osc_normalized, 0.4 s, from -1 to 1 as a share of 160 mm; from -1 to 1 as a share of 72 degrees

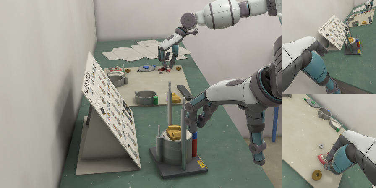R 534 -750 34, 4 0 -100, 98 20 4, 0, tips 21 43 153, 24 69 155, 8 55 87. L 551 501 262, 3 -23 -97, -66 73 -19, 119, tips 22 14 152, 30 -130 154, 6 -130 154. Base. Camera 734 1163 620, -3 -93 -36, -100 4 -4

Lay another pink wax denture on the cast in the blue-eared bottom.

[0.000, 0.000, 0.120, 0.000, 0.000, 0.000, 1.00, 0.000, -0.006, 0.000, 0.000, 0.000, 0.000, 0.000, 0.001, -0.016, 0.000, 0.000, 0.000, 0.000, 0.000, 0.000, -1.00, 0.000, 0.000, 0.000, 0.000, 0.000, 0.000, 0.000, 0.000, 0.000, 0.000, 0.000, 0.000]
